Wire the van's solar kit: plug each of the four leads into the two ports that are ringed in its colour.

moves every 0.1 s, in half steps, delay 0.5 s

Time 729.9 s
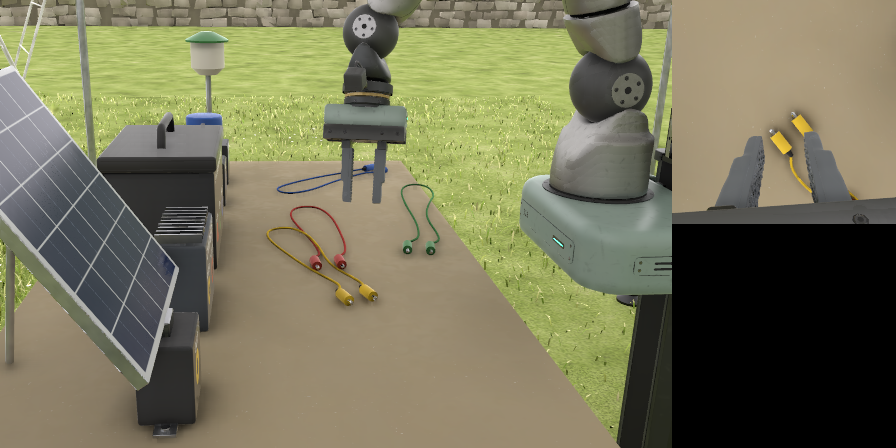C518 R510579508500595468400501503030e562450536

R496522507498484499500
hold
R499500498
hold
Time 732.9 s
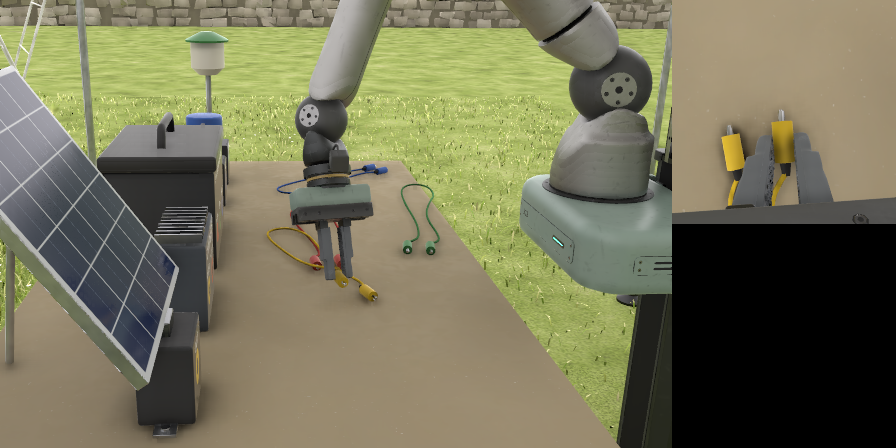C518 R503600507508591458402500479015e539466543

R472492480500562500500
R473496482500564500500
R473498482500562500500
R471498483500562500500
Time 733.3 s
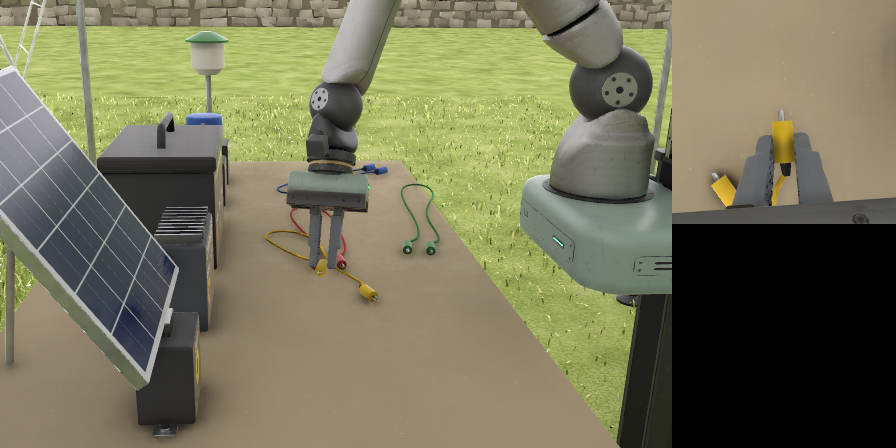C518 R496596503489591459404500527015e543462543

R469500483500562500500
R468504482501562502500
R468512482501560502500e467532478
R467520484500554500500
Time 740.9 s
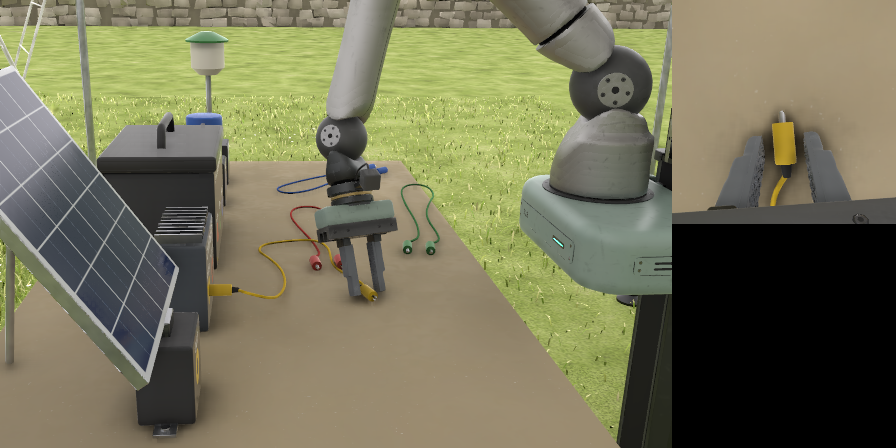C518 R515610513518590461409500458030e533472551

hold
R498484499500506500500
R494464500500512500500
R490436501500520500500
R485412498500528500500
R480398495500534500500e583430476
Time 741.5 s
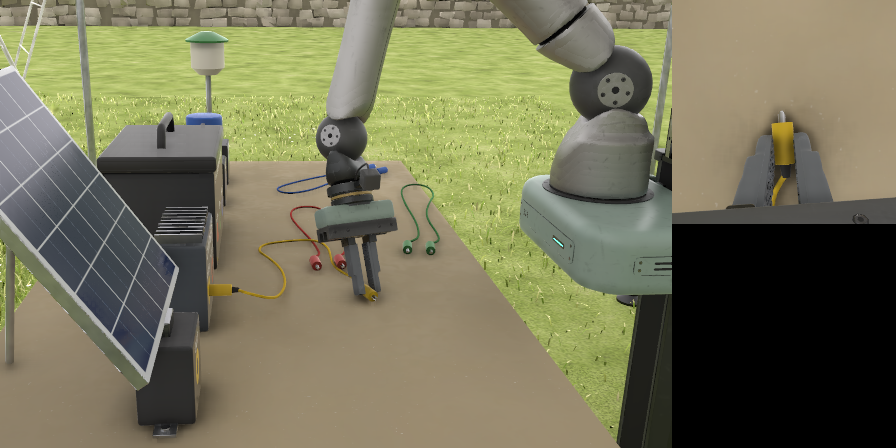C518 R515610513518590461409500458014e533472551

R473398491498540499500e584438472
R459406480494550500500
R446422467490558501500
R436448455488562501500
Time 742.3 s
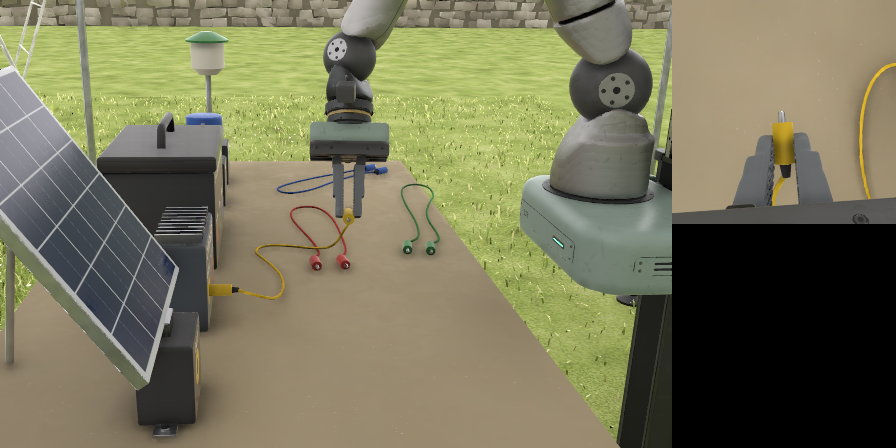C518 R504576508495589454400500510014e560451544

R475532407502554499500
R487538404503548497500e456530443
R495542402505544495500
R499542403505542495500
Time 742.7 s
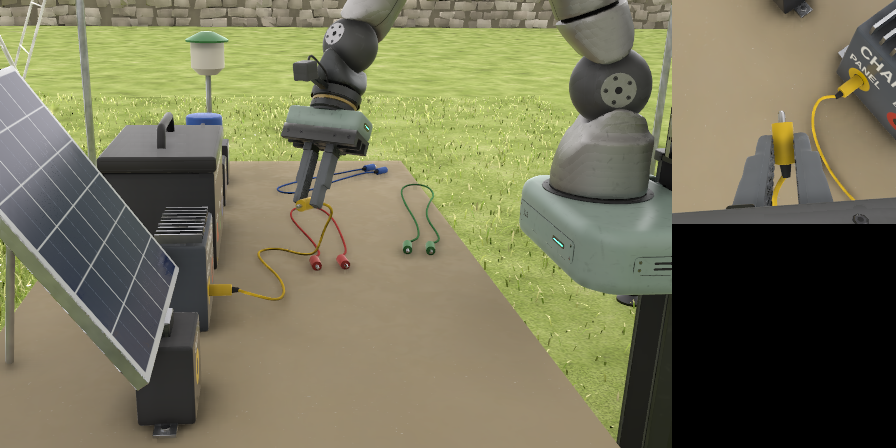C518 R490573493471585456417500556014e559452540

R500542405504542493500
R497542403502542493500
R498544405502540493500
R495546412502538493500
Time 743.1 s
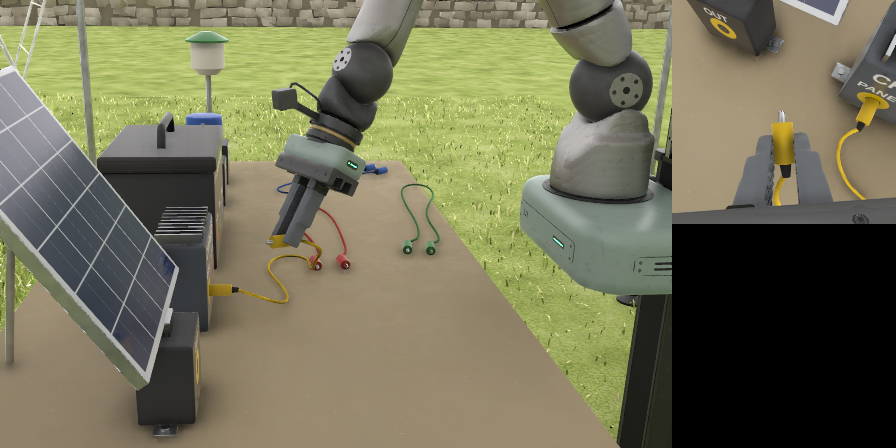C518 R486581472458586472444501583014e550458527

R492548423500532494500
R487544452501520498500
R485536481500508500500
R489518497
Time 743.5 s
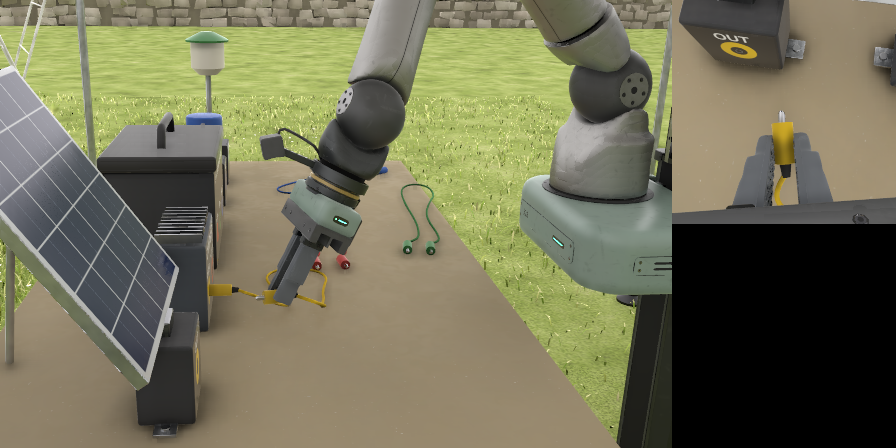C518 R486590451457589488474500596014e541470511

R496504499
hold
hold
R489500499
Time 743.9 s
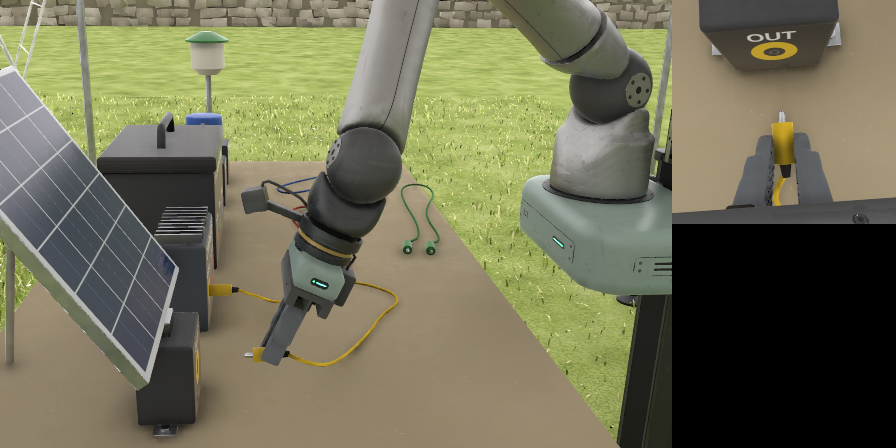C518 R484600440458591496490500600014e535482500

R479500497
R464500495
R455498495
R460500496
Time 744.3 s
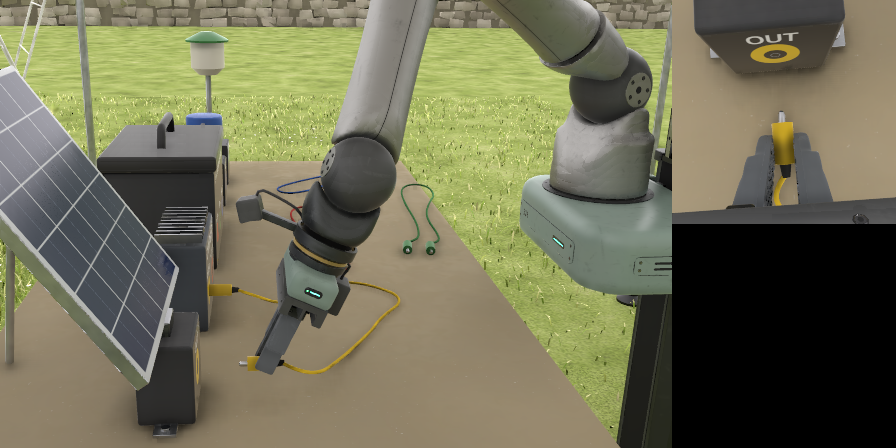C518 R483601440458591496490500600014e535483500

R468500498
R476498496
R477496498501500502500
R475494498
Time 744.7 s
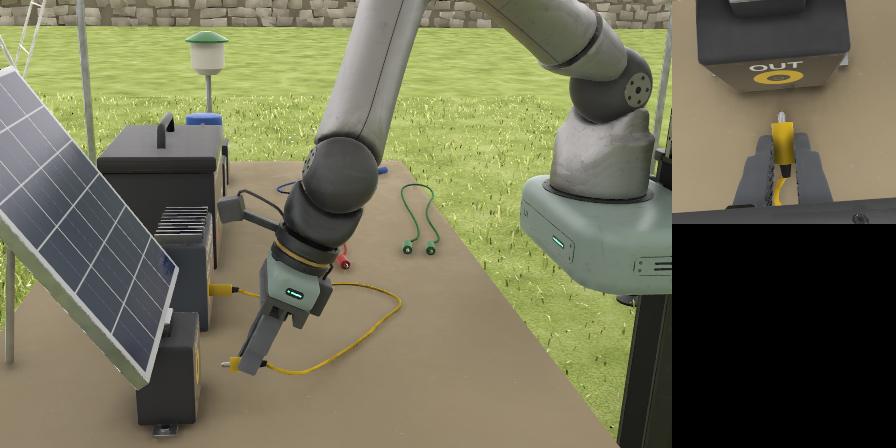C518 R476600439458591496490500600014e532487501

R472494497
R472494497
hold
R485496498
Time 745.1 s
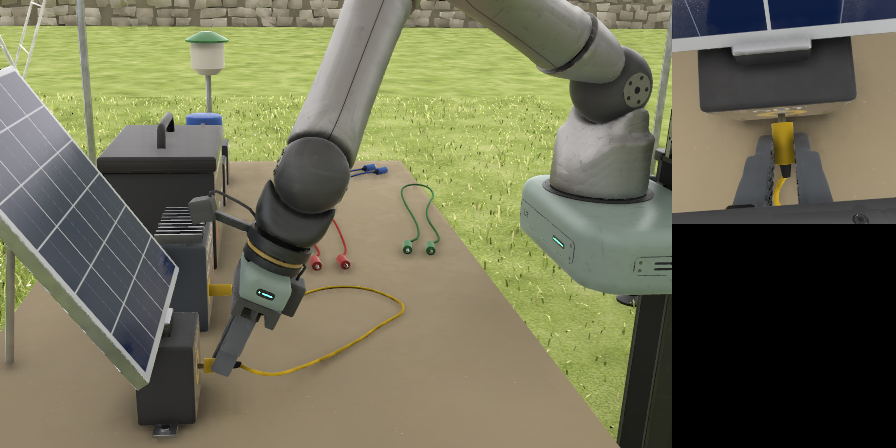C518 R471601438459591496490500600014e529490502

R491498498
R496498499
R500500500499500502500
hold
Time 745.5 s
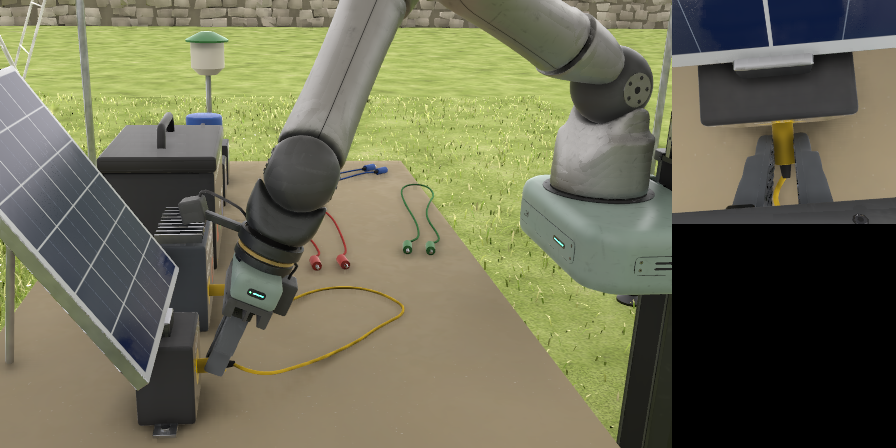C518 R470600438460591497490499600014e528491502

hold
R501500502500500500516
hold
R502500499
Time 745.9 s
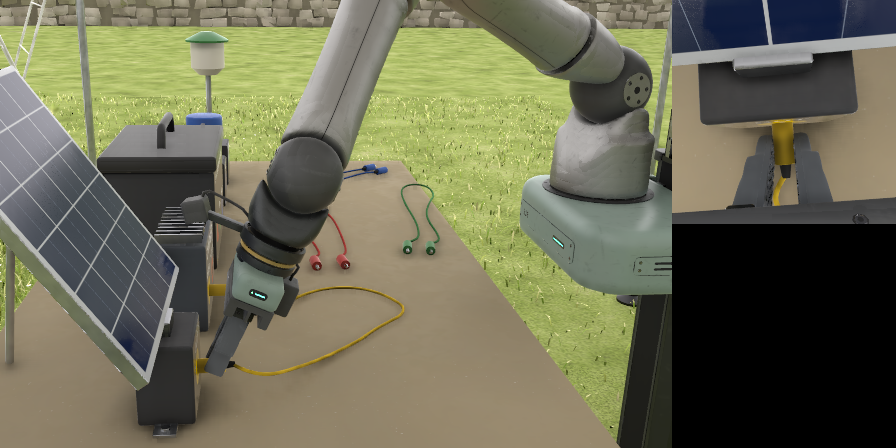C518 R470601438458591496490500600014e529490502

hold
R504494499
R506486500
R517470502
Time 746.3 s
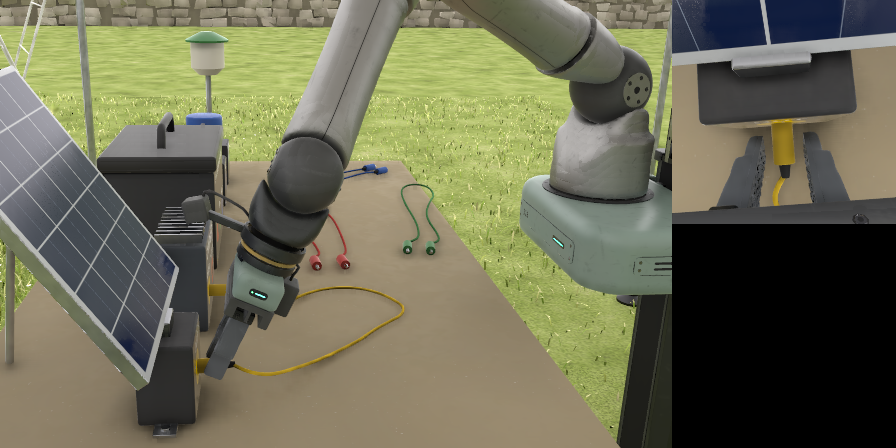C518 R470601438458591496490500600030e529490502

R532452504
R547446504
R555450506e539444508
R551462505
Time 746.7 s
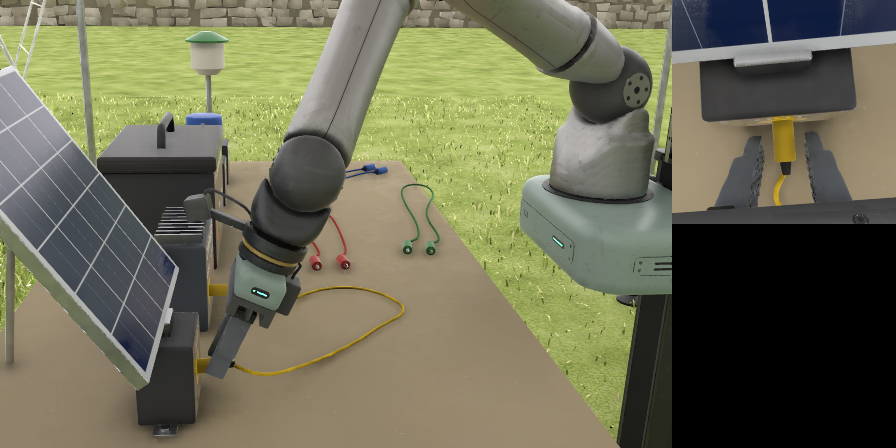C518 R471599438458591496490500600030e529489502

R536476503
R517490502
R507496502
hold
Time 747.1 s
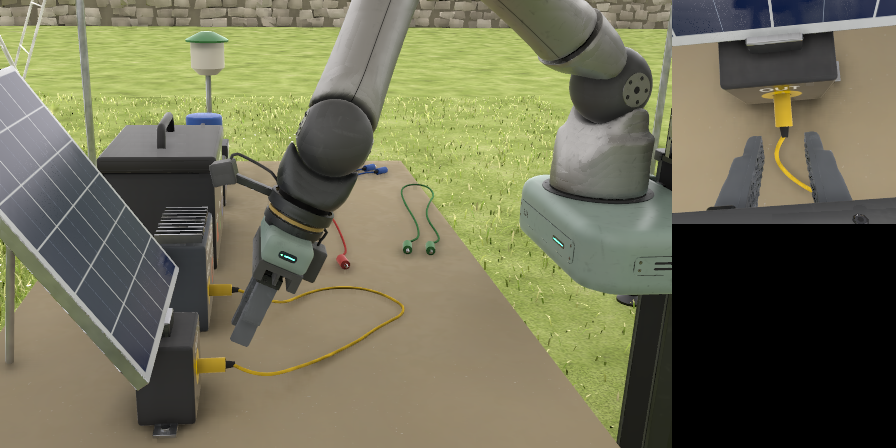C518 R480588439458591496490500600030e536478505

hold
hold
B500498500
B500492500
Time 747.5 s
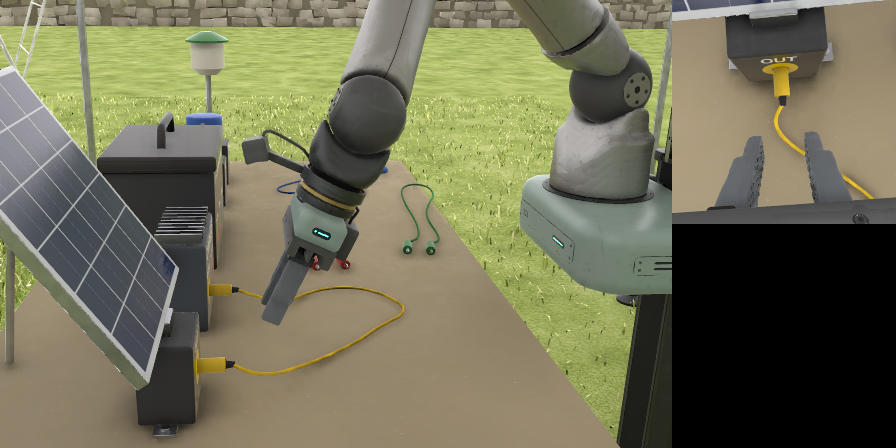C518 R485585440458591496490500600030e539474505

B500483500
B500473500
B500464500
B500456500
B500450500
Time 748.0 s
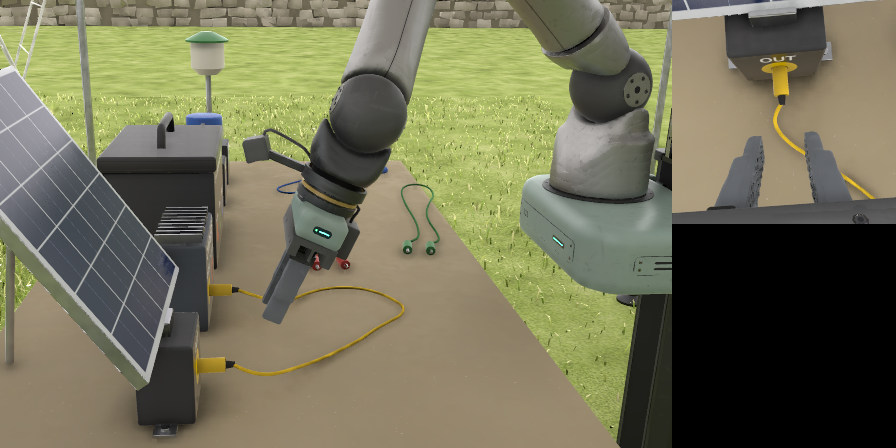C518 R485585440458591496490500600030e539474507

B500445500
B500440500
B500436499
B500433499
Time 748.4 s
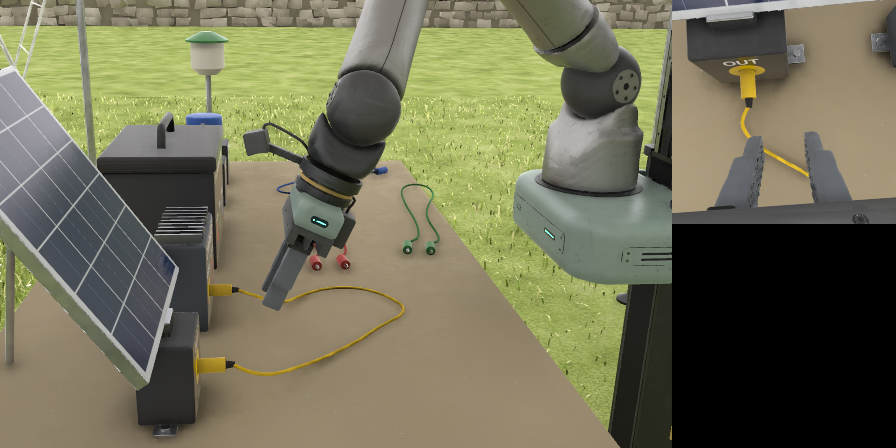C518 R484585453458591496490500600030e538474522

B500432500
B500432500
B500434500
B500436500
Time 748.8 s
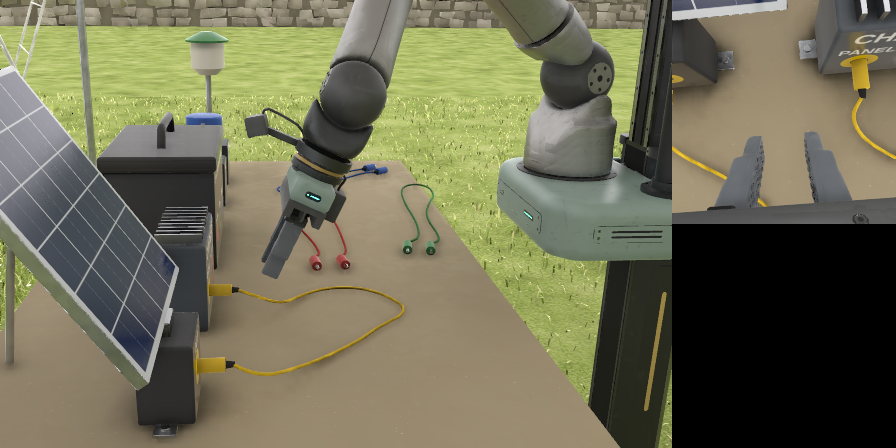C518 R481585479458591496490500600030e535474548

B500439500
B500445500
B500451500
B500457500
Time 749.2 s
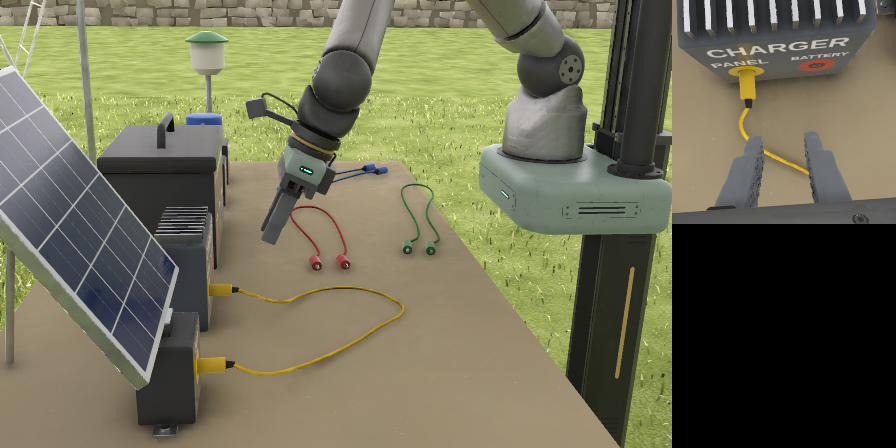C518 R478585509458591496490500600030e532474578

B500465500
B500473500
B500482500
B500491500
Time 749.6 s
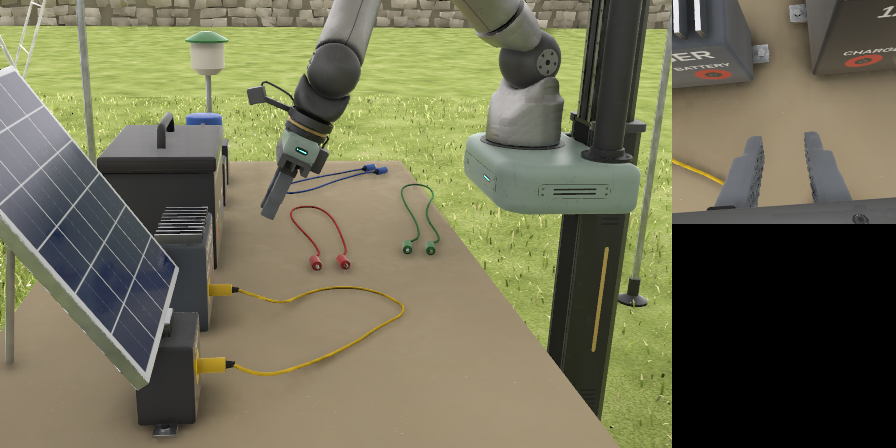C518 R476585535458591496490500600030e530474603

hold
hold
hold
hold
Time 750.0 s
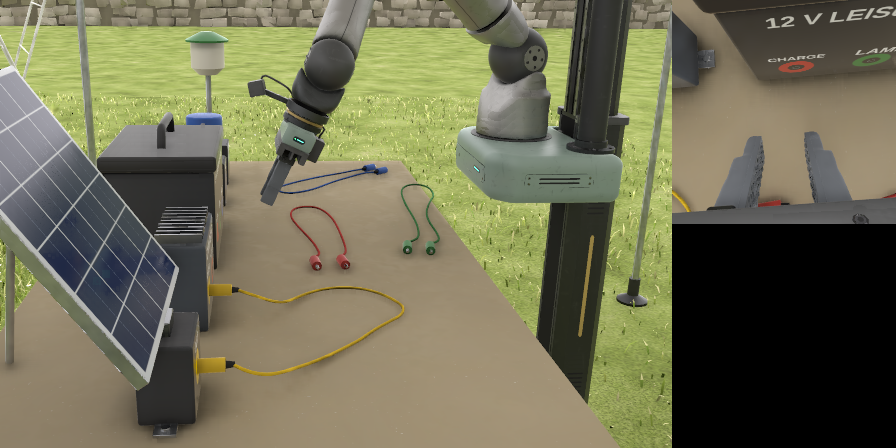C518 R474585549458591496490500600030e529474616

R500500500500498500500
R504502499501488502500
R508502498500476506500
R512504499496460509500
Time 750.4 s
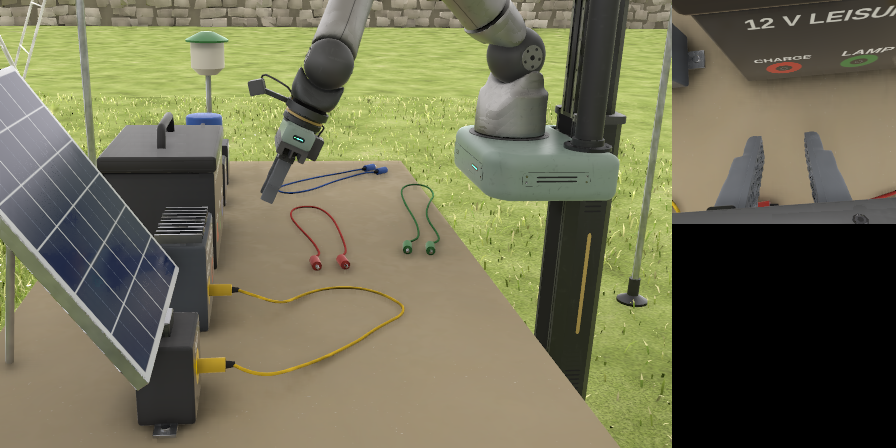C518 R474585550458591496490500600030e529474616

R516508498497444511500
R518508497495438512500
R521510494494436510500
R522512496494436508500
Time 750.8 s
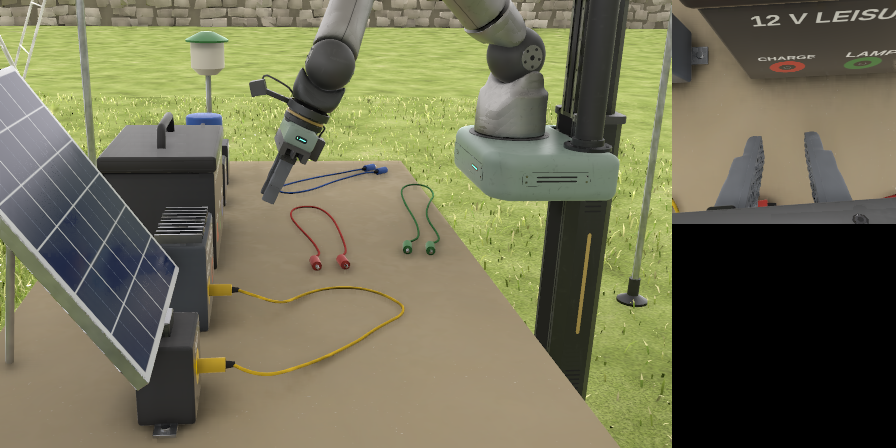C518 R475585550457590492481500598030e529473617

R524514496495436503500
R524516498496436501500
R524518498498436501500
R526520495502436499500
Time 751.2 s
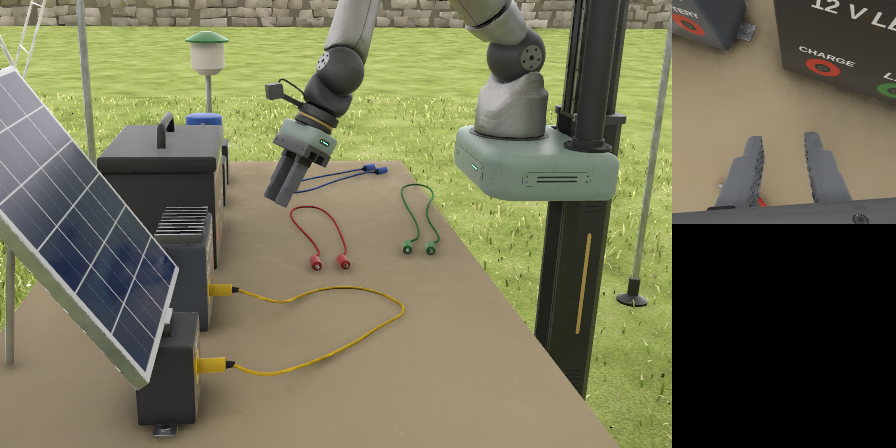C518 R479587550458585469440500580030e531469622

R531522492506438498500
R532528496512440499500
R531530500518444497500
R526524497516458500500
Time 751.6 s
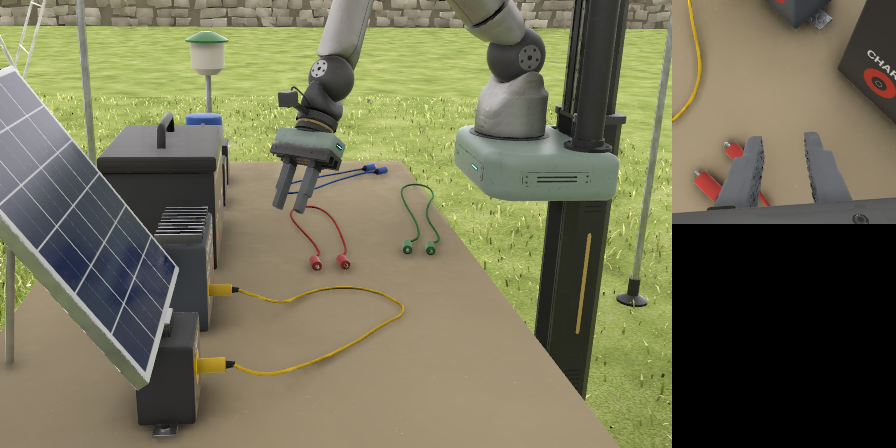C518 R484591549477584450409500542030e528470625

R518516497513472501500
R508510500506486500500
R502504499
hold
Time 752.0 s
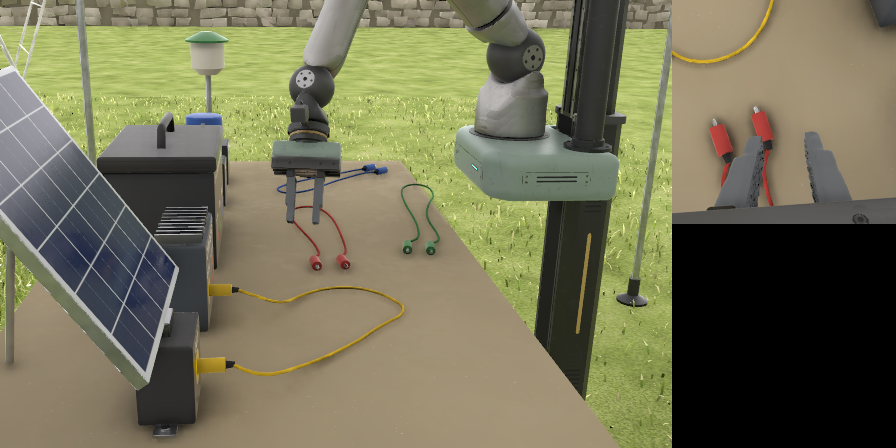C518 R491596548502588453400500497030e531473614

R500498500
hold
hold
hold
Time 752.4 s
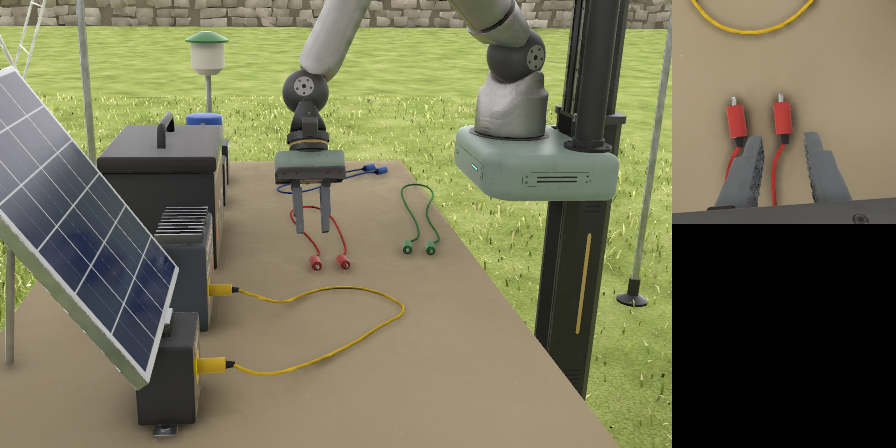C518 R493599548507591458401500483030e532475610

R501500498
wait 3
R499506496
R500516492500498500500
R503528487
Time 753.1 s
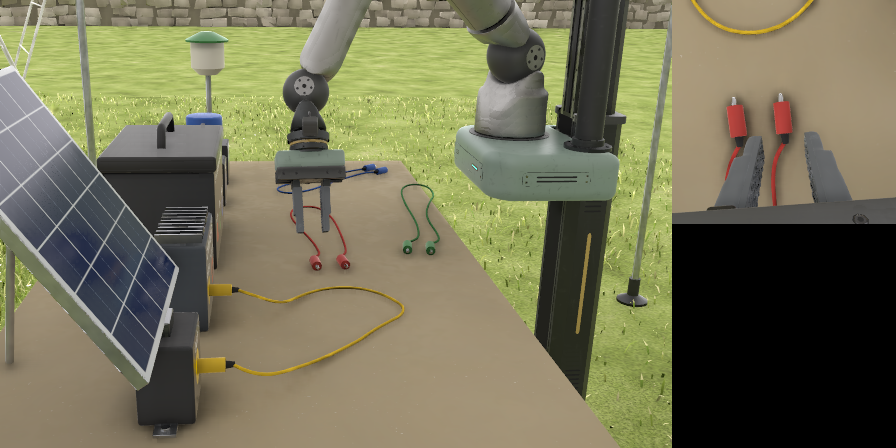C518 R494598548507591458401500483030e532475610

R504536482500498500500
R504536482500498500500
R503530487500498500500
R502522491
R500518494e499512488
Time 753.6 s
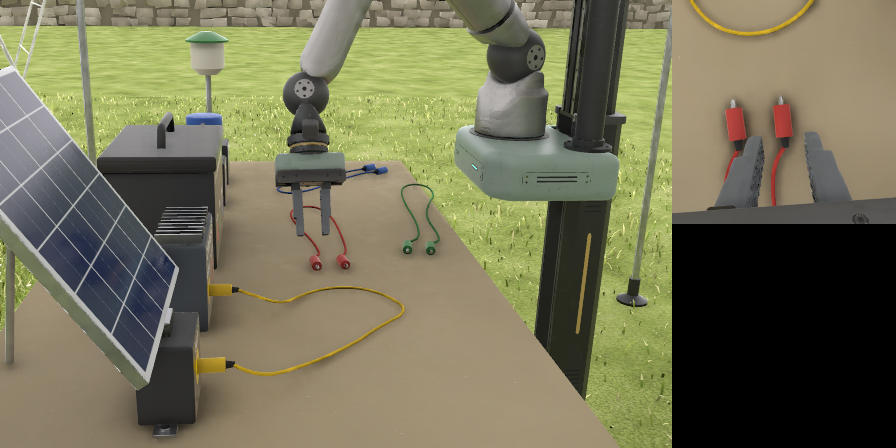C518 R494601547507591458402500483030e530477608

Re501506489
R502502499
hold
hold
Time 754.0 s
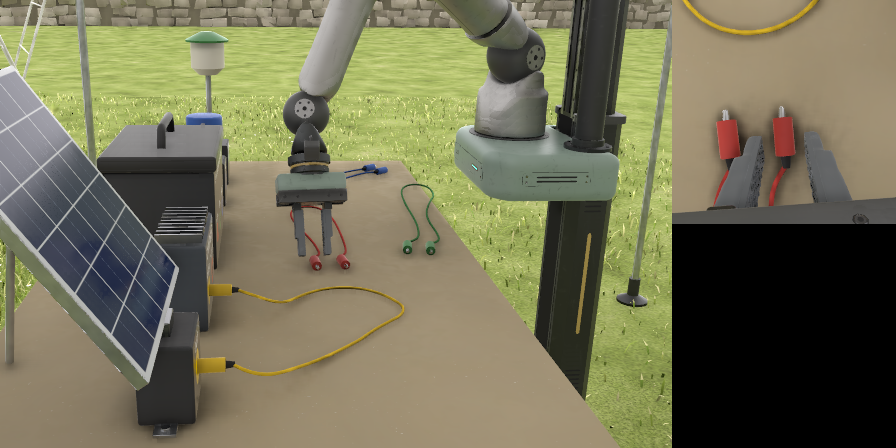C518 R494608543508591459402500481030e527483606

R500500500500500500470
hold
hold
hold
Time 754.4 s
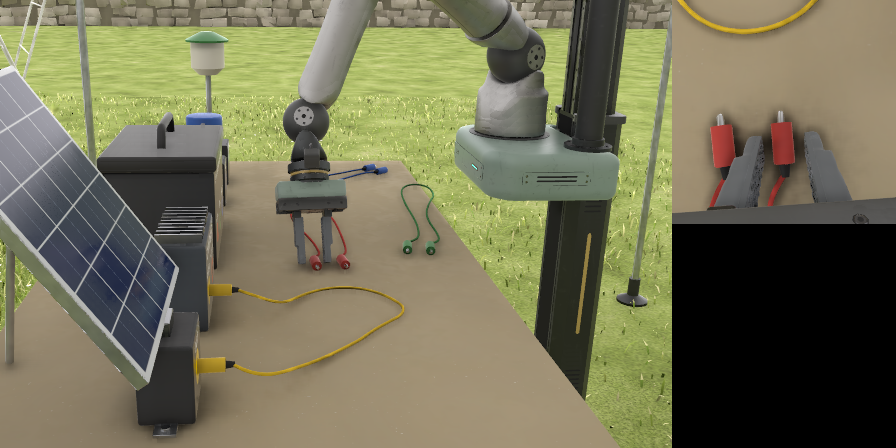C518 R494610543508591458402500481030e527483605

hold
hold
R499484498
R499466496500504500500
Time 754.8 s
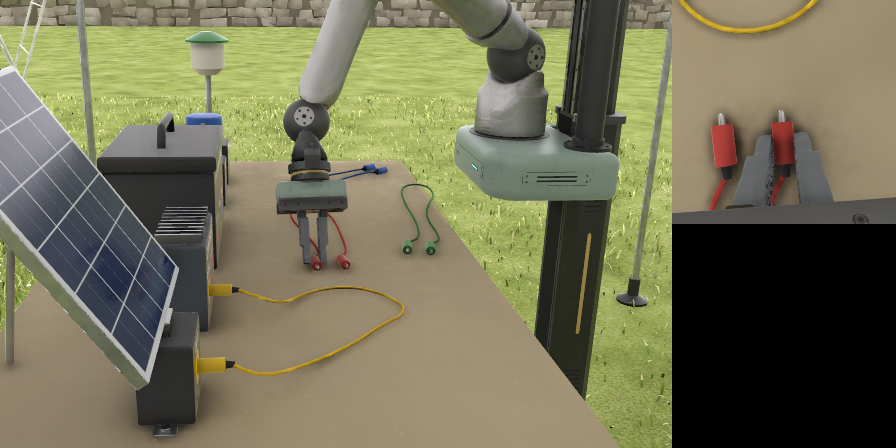C518 R494610543508591458402500481014e527483605

R494452485494522500500
R487448473487542499500
R480458464484554500500
R479472458482560503500
R479480458485562504500
R479482460487562506500
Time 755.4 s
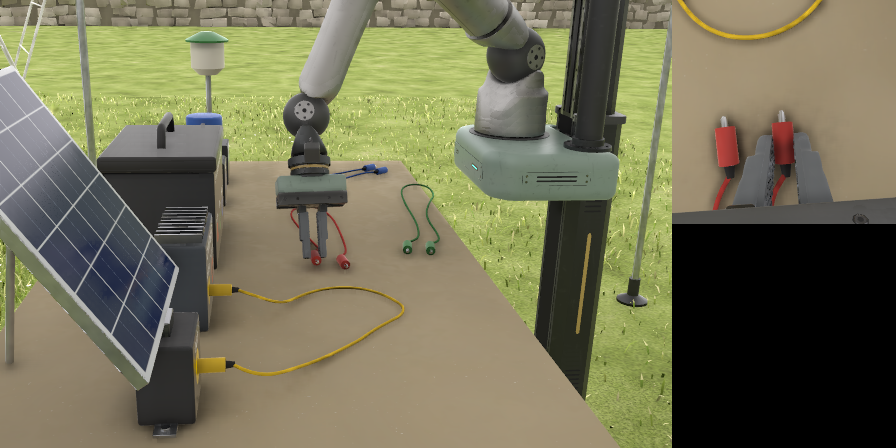C518 R494605542507590458401500485014e530479606

R479486460493564504500
R475488459498564501500e504518468
R479492454501564498500e520520441
R477498459505564495500e517530438
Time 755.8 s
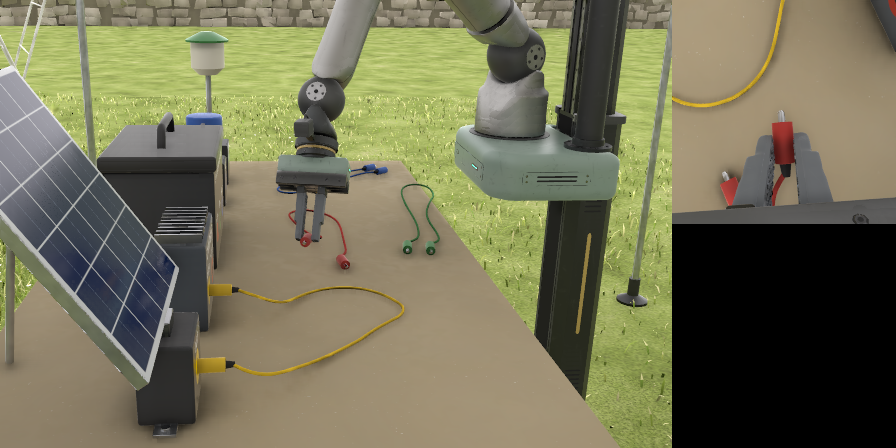C518 R490597533486584448404500527014e529476611

R477502461508562490500e506546443
R479506460509562485500e498560445
R477514461508560483500e493574444
R476524465505552486500
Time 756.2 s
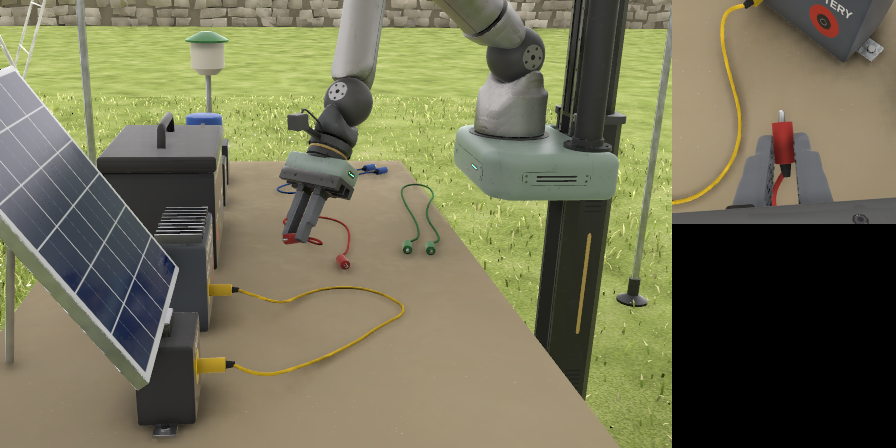C518 R486594524461582458428501569014e527481607

R478528479502534491500
R481526491501516496500
R489514497
hold
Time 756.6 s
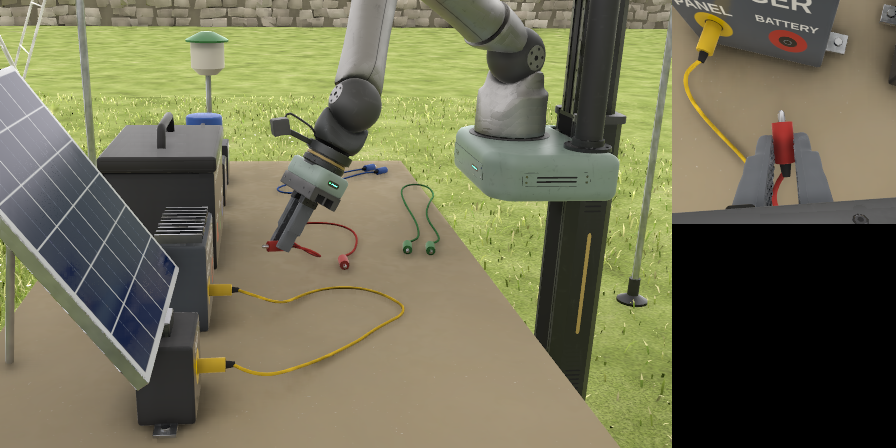C518 R480595515455588484468500595014e527494595

R500498500
hold
hold
hold
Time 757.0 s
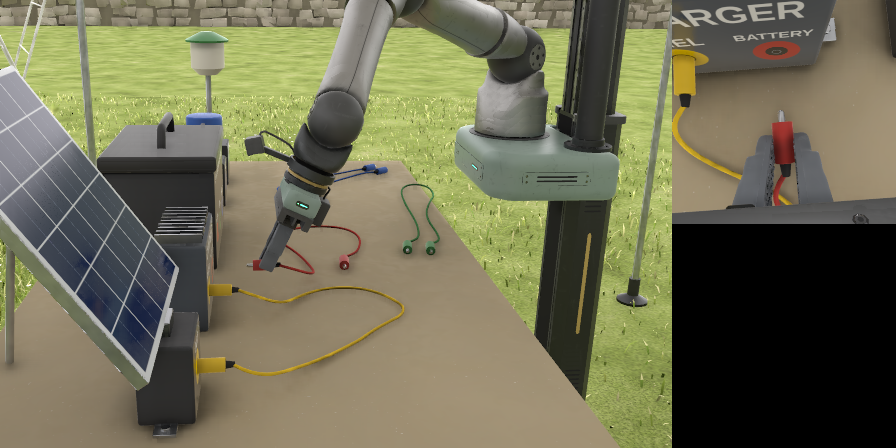C518 R476601511459591496490500600014e526505589

R487500499
R475500498
R462500496
R455500495
R460502496
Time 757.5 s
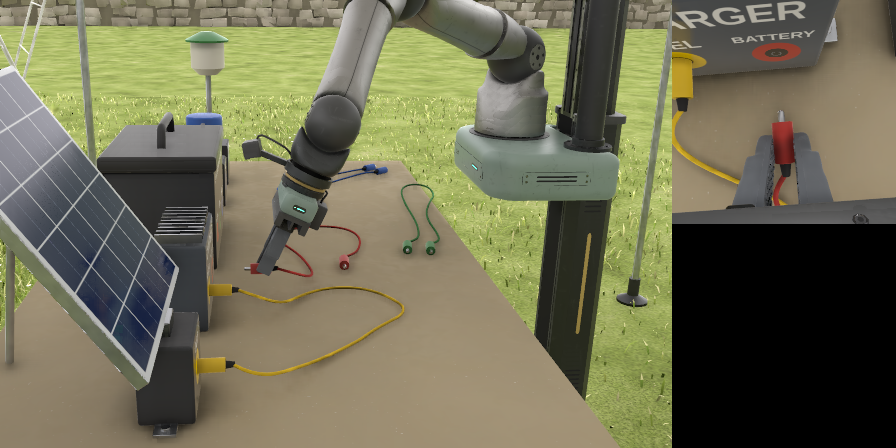C518 R476601511458591496490500599014e526505589

R468500496
R472498497499500502500
R475498498
R469496500
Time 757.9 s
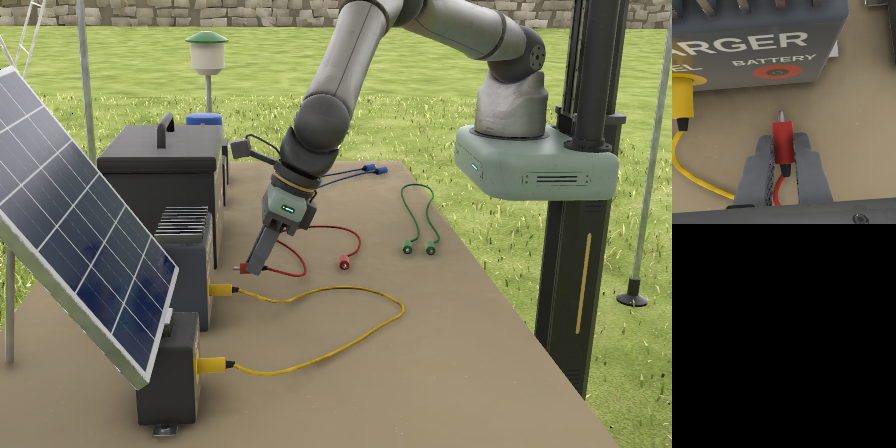C518 R470601510458591496490500599014e525510589

R468494498499500504500
R472494497
R477494498
R483496498
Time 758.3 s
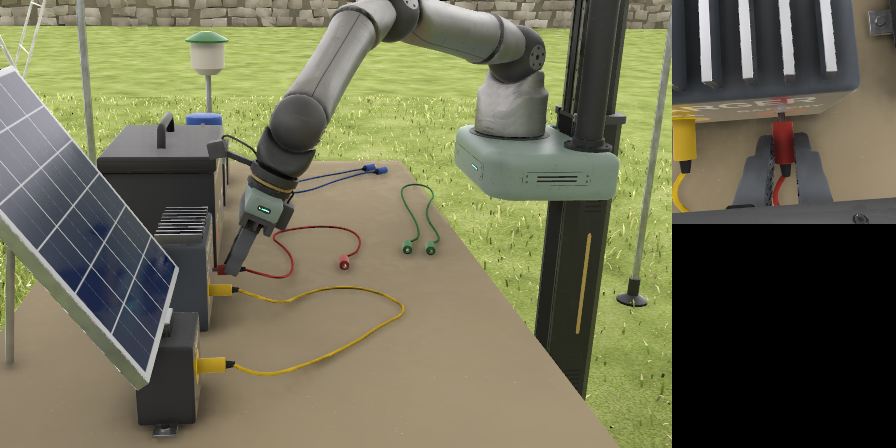C518 R464601510459591496490500599014e524514588

R487498499
R492498500
R496500501499500502500
R498500501
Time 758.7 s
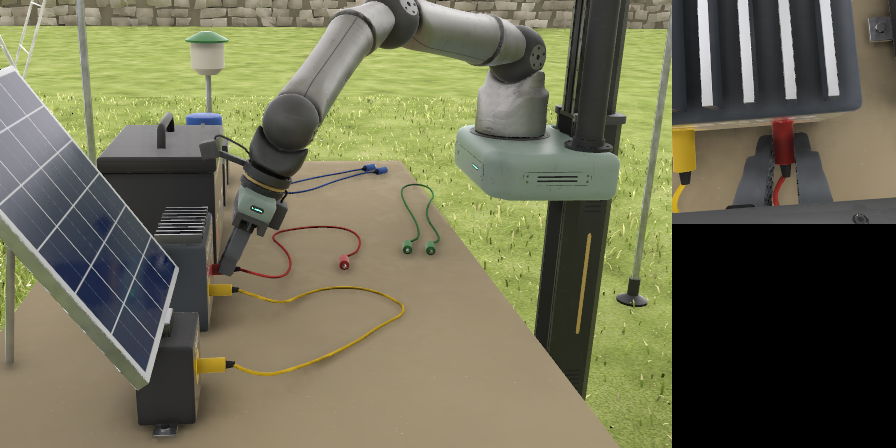C518 R463601510460591497490499600014e523516588

hold
hold
R498500501501500502516
hold
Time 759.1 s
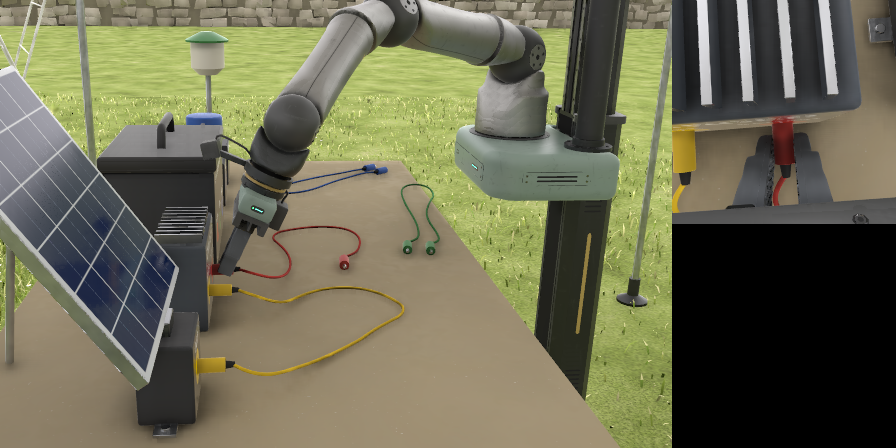C518 R463601510459591496490500600014e523515588

hold
hold
R504492501
R511478501
R525464510499490502500
